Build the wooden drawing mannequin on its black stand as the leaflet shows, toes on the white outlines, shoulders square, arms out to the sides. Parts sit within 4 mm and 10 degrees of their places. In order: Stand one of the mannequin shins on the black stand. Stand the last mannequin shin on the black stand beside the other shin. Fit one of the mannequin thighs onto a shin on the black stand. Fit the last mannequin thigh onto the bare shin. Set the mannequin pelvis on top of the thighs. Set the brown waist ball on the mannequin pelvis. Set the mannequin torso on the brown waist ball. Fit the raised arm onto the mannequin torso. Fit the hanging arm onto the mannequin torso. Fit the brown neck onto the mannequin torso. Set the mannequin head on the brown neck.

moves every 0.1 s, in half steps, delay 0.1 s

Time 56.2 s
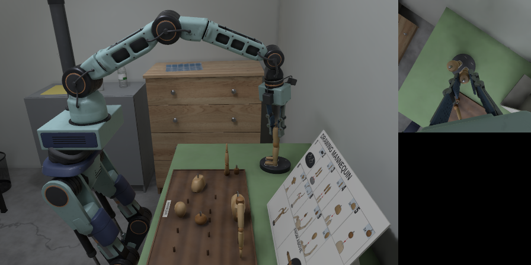C523 R567616528513598513569500428025e474521519

hold
hold
hold
hold
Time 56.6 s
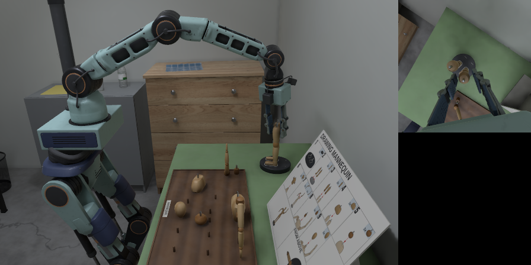C523 R567616528513598513569500428044e474521519

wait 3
R497478497
R493454494
R482434488500494500500
R466432481498490501504
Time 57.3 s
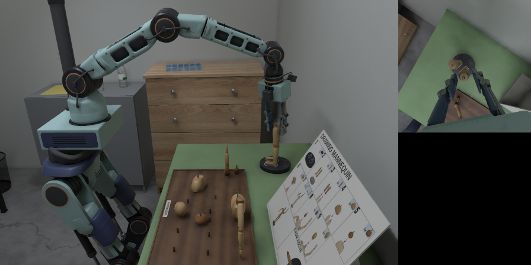C523 R566611528513598513569500428044e472518519

R442452470498486501500
R419480460501486502506
R404504455501484502500
R400514457501484502503
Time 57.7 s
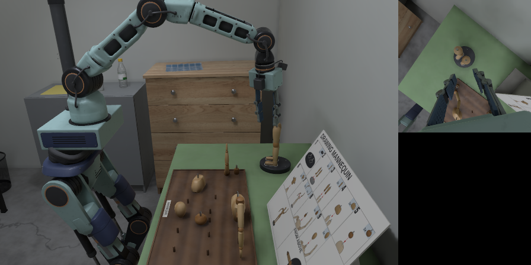C523 R555601521512598514576500435050e462505515

R403520458499484503500
R400522457499484503500
R400520457501484502500
R400520457501484502505
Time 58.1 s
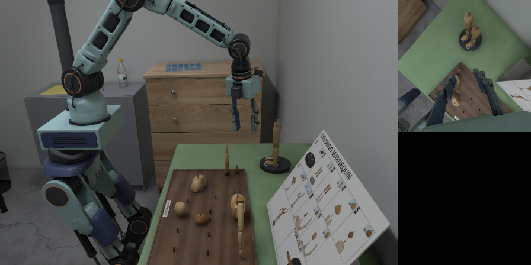C523 R533605512510598514583500444053e449494509

R403520458501484502500
R405524459499484503500
R405532459498484501500
R411544463500484500503
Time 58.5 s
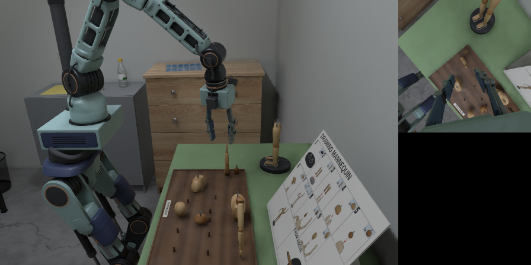C523 R512610502508598515589500454058e437488504

R421564466501488502500
R441578472501492502500
R460584482
R476578488
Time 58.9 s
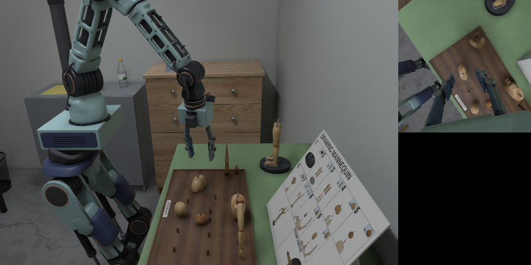C523 R496623495507598516593499463061e434488498

R489562494
R497540499
R500520500
hold
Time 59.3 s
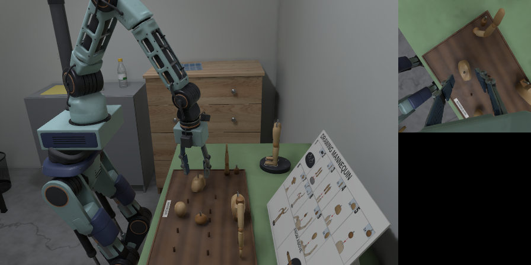C523 R492637493507598516593500463061e439495492

hold
R500498500
hold
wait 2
R502516504
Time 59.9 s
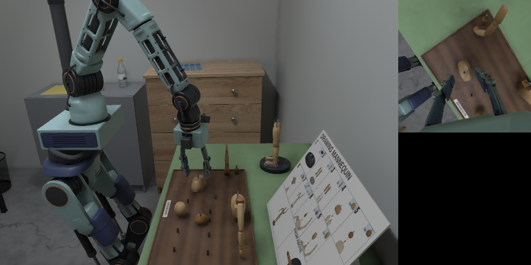C523 R492637493507598516593500463061e440495492

R503534507
R504544509
R506542508
R503534507
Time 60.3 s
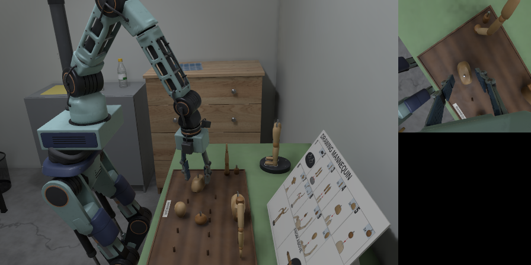C523 R493643494507598516593500463061e444499490

R503524503
R501512502
R500504500
hold
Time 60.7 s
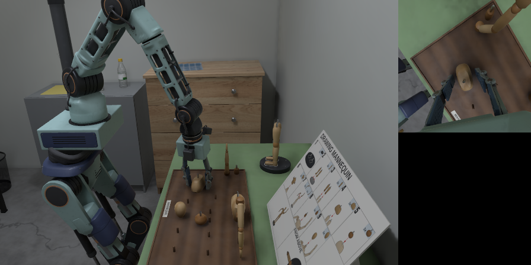C523 R493649495507598516593500463061e447502489

R500498500500500500460
R500500500500500500460
R500500500500500500460
R500500500500500500460
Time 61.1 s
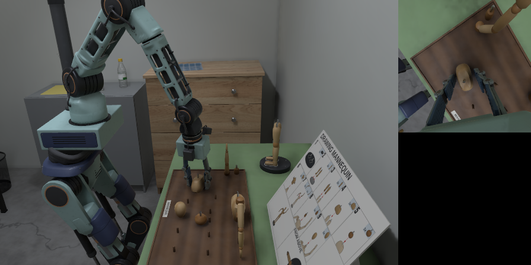C523 R493649495507598516593500463049e447502489

R500500500500500500461
hold
hold
hold
